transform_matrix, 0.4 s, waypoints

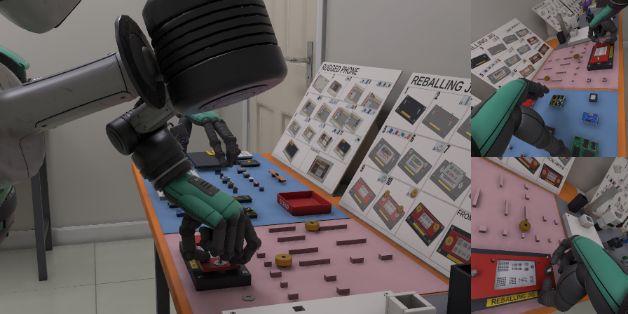R 434 -32 24, 3 -1 -100, 86 -51 3, 15, tips 16 25 106, 17 66 108, 7 44 68, -10 41 60, -21 40 55. L 478 321 89, 0 -30 -96, -63 75 -23, 96, tips 15 12 123, 21 -106 124, 4 -106 125, -13 -107 122, -28 -104 102. Base. Camera 276 -734 335, 24 95 -21, 97 -25 0
right matrix: 0.513 0.858 0.026 0.434 0.859 -0.513 -0.010 -0.032 0.005 0.028 -1.000 0.024; gripper: 0.015; thumb: 0.016 0.025 0.106; index: 0.017 0.066 0.108; middle: 0.007 0.044 0.068; ring: -0.010 0.041 0.060; little: -0.021 0.040 0.055
left matrix: -0.780 -0.625 0.000 0.478 -0.597 0.745 -0.296 0.321 0.185 -0.231 -0.955 0.089; gripper: 0.096; thumb: 0.015 0.012 0.123; index: 0.021 -0.106 0.124; middle: 0.004 -0.106 0.125; ring: -0.013 -0.107 0.122; little: -0.028 -0.104 0.102
base: 0.000 0.000 0.000

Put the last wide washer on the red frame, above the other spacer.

right matrix: 0.400 0.916 0.027 0.447 0.916 -0.400 -0.007 -0.061 0.005 0.028 -1.000 0.041; gripper: 0.004; thumb: 0.017 0.030 0.106; index: 0.018 0.062 0.106; middle: 0.007 0.044 0.071; ring: -0.010 0.041 0.064; little: -0.021 0.040 0.057
